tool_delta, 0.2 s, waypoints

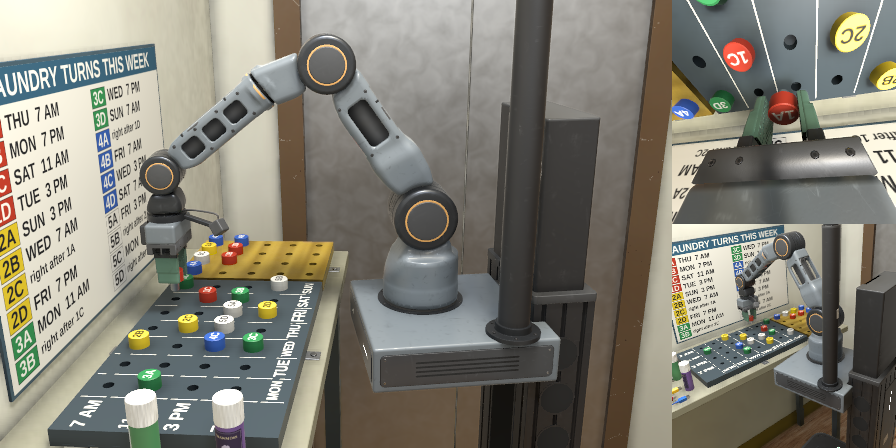R -306 445 1159, 0 100 0, -9 0 -100, 32. Base. Camera 540, 0 29 96, 100 2 0

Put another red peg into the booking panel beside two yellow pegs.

R491543502499500500490
